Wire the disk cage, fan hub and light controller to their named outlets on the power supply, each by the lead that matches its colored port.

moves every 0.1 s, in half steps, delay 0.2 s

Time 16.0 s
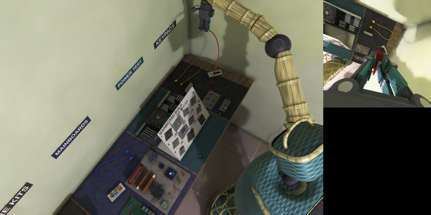C557 R540740545500600500549500587016e616708456

R498496497
R498498497502500499500
hold
hold
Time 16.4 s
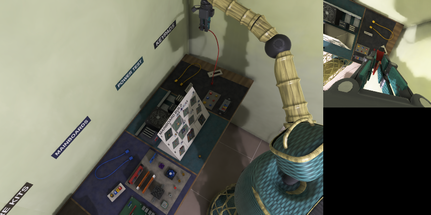C557 R540740545500600500549500587016e616707456

R505518497
R513538495
R531558493
R549570492
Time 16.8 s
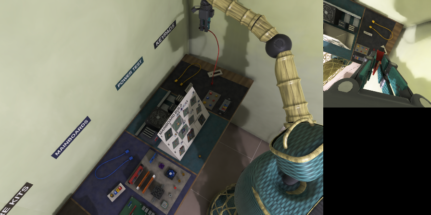C557 R541743544501600500549499587016e620708456

R563576488499498503500e597520514
R568576485e600524512
R570576484e593522507
R570574484499498498500e586524504
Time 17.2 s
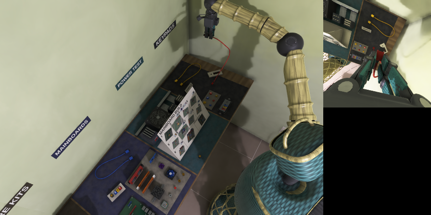C557 R550757543500600501549499587016e635710458

R570574484e583528502
R570576484500498500500e579530499
R571576486e578532498
R571576486498498501500e572532496
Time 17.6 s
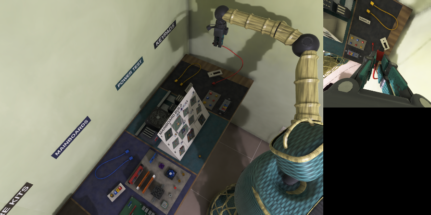C557 R567776540501600501548499588016e659717459

R570576484e570536496
R568576485e569540494
R566576486500498500500e563538493
R562580486e554538493
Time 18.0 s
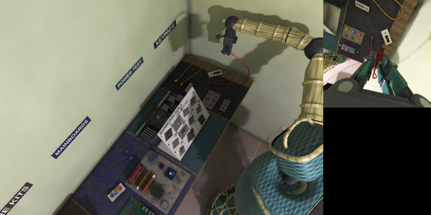C557 R581792537500600500547500588016e672723459

R550586491e542538496
R536590495e526536501
R517590497499498498500e507534508
R503590501
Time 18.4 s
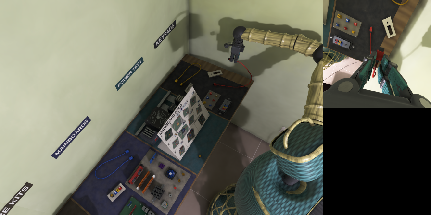C557 R595810535500600500546500589016e684731457

R487588505
R476584507
R467580508e459528522
R463576508
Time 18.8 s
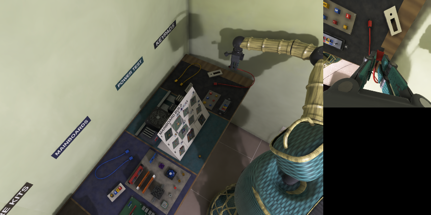C557 R595833536501600499545500589016e679739461

R460576510
R461574512
R466570509
R474564506e466534513
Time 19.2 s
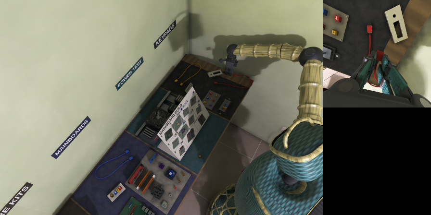C557 R588851538501600499545500589016e667745466

R483556503
R493546500
R496532500
R497524499
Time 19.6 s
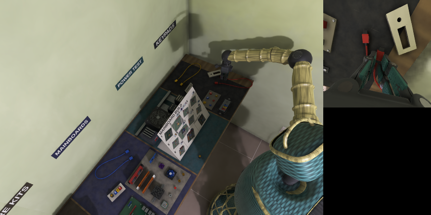C557 R583864540501600499545500589016e661750468

R499512498
hold
hold
R499496498500500500510
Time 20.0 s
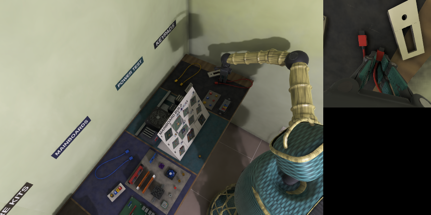C557 R582870540500600500545500589016e659753469

hold
R499498498
hold
R499496498
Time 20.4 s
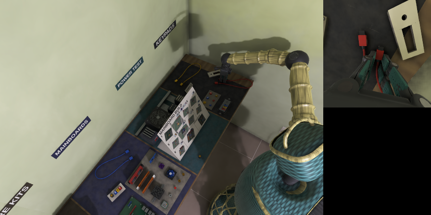C557 R582869540500600500545500589026e659752469

R499480498
R499458498
R499430498e524474490
R498410497
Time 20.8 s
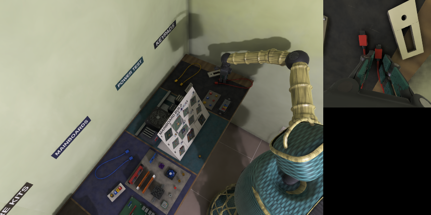C557 R582867540500600500545500589026e661750469

R492402484500496500500
R486408464500490500500
R476430440500484500500e529466485
R467454417500480500503e525474487
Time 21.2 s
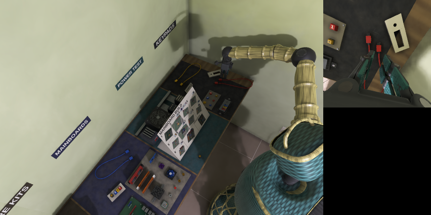C557 R581847537500600500543500590026e667741466

R464476405499478498500e517480490
R460490402499476498500e508484493
R459496401497474499500e504486495
R459496401498474501504e498484497
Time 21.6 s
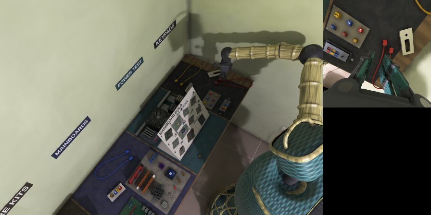C557 R575839522500600501531499595026e671737463

R461494400498474501500e496486498
R461494400497474499505e490488499
R461496400499474498500e484488500
R459496401500476500500e478486502
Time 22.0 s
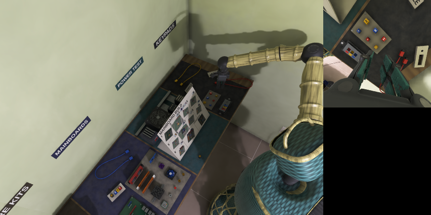C557 R567838500500600501511499599030e671733462

R460494402498476501500e476484503
R462494401498474501500e472486503
R462496401498474501500e464486503
R460496402498476501503e460484503
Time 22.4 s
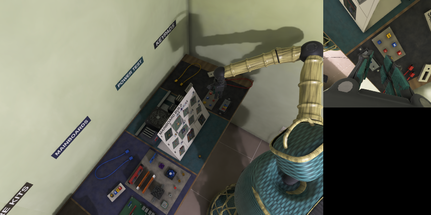C557 R558837479500600501492499600031e666730463

R460494402498476501500e455484503
R461494400497474499500e446484504
R461496400499474498500e442484504
R460496402500476500500e438484502
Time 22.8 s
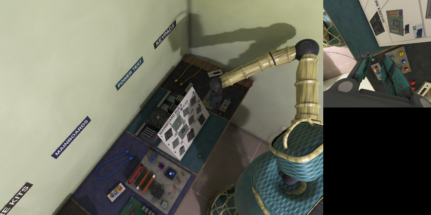C557 R550836457500600501473499596034e658726463

R461496404498476501500e434482500
R461494404498476501503e429486498
R462494401498474501500e425486496
R462496401498474501504e421486493
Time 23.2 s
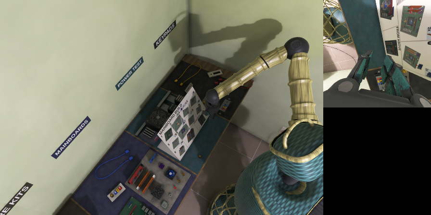C557 R541835435500600501455499589034e643722464

R460496402498476501500e418486491
R460494402498476501500e413488487
R461494404500474500500e411488483
R461496404500474500500e409492480
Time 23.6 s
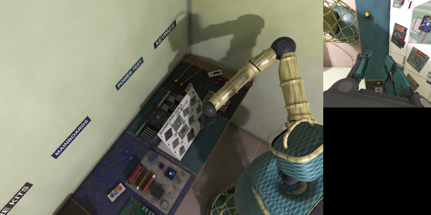C557 R531834411500600501437499578038e620717461

R460498402497476499500e407494476
R462502406497476499500e408498475
R470522427498480501500e418510479
R479540450498488501500e435524488
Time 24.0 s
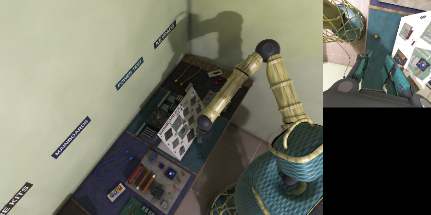C557 R523833390500600501423500564038e599715456

R489542474498494501500e457526495
R498534492e479520501
R502518499e495512503
hold
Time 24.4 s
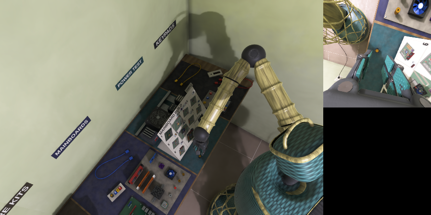C557 R519841380500600500418500557038e588720454

hold
hold
hold
hold
hold
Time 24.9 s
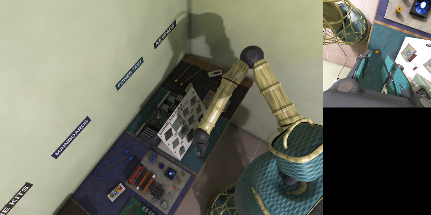C557 R519842380500600500418500557038e588721454

R500500500
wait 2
R500520500
R500544500500500500497
R499562498e473542505
R499572498e471552506
R500568500e472548503
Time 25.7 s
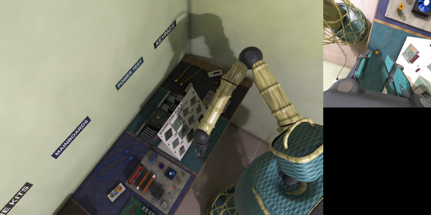C557 R519847380500600500418500557035e586723454

R500558500e475540501
R499548498e479534501
R499540498e488530503
R500534500e489526502
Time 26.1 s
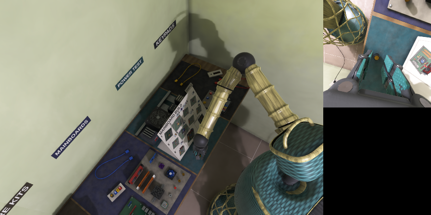C557 R519863380500600500418500557035e579735455

R500526500
R502514499
hold
hold
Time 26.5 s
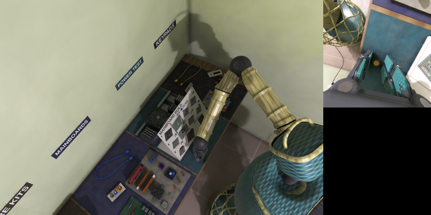C557 R519870380500600500418500557035e577739455

hold
R499498498500500500480
hold
R500500500
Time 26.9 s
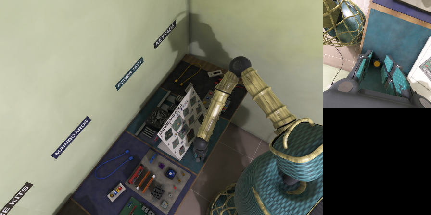C557 R519870380500600500418500557035e577739455

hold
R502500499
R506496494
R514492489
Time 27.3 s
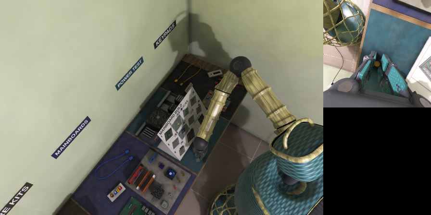C557 R519870380500600500418500557016e577739455

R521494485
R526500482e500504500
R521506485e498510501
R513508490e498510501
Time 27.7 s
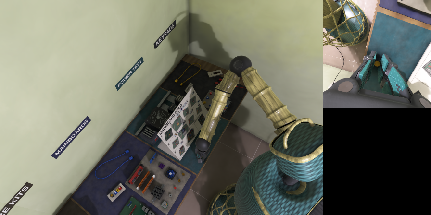C557 R523869378500600500418500557017e577738455

hold
R505504497
hold
hold
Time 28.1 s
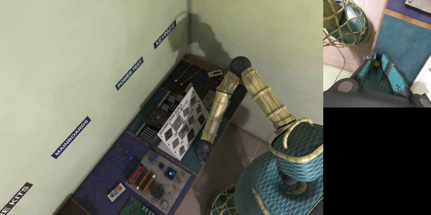C557 R525870376500600500418500557017e577739455

R500502500500500500518
hold
hold
hold
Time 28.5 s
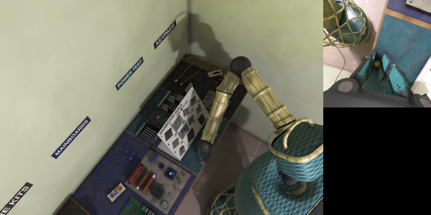C557 R525870376500600500418500557035e577740455

R500496500
R500480500499500498500
R500458500497500495500
R500430500496500493500e528452500
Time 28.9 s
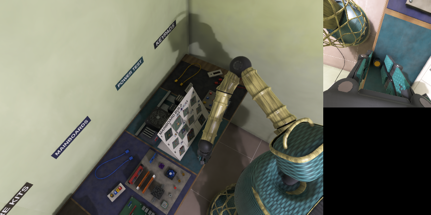C557 R525869376500600500418500557035e578738455

R498408504495500491500e540444501
R492398514494500490500e551444504
R482398525493500488500e551452504
R472408540490500487500e551466507
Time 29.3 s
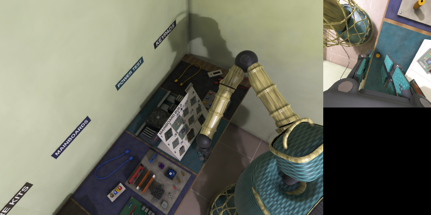C557 R525850377506600496418507557035e586726455

R465416554491500489500e544478507
R456426563493500488500e533490508
R453430570493500488503e522496506
R451434571494500490500e515496502
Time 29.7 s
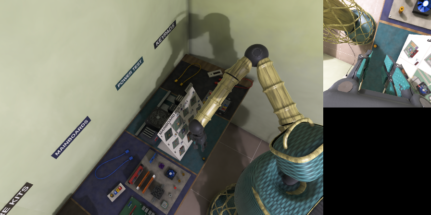C557 R517831388514598490419518556035e596721457

R450434572494500490500e507496500
R451436571494500490500e500498500
R452434573494500490500e491496496
R452436573494500490500e484496493
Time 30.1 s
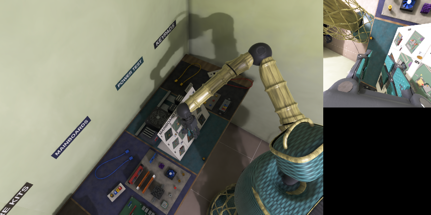C557 R507816403522596484421527555038e598720457

R450436572494500490500e476498491
R448438573494500490500e468500489
R448442573494500490500e461500486
R445446575496500489500e452504482
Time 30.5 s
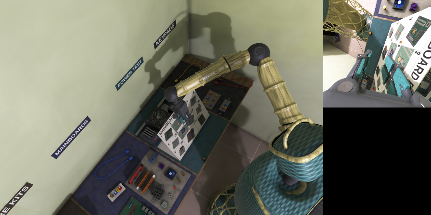C557 R496801419529593479423536553038e594719456

R440452575496500489503e441510479
R436464576494500490503e430518477
R436482573494500490500
R457520553497500490500e437516472
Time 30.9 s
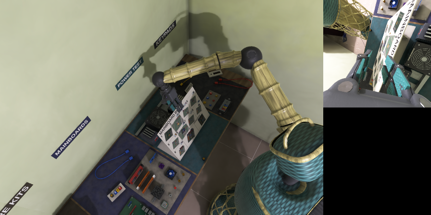C557 R486791434536590474426544551041e586720453

R482550529499500494500e462512483
R502550508
R511534498
R508518498
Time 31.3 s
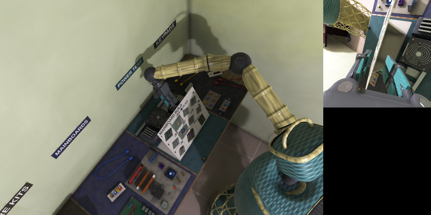C557 R479797444541587471429550550041e573725448

hold
hold
hold
hold
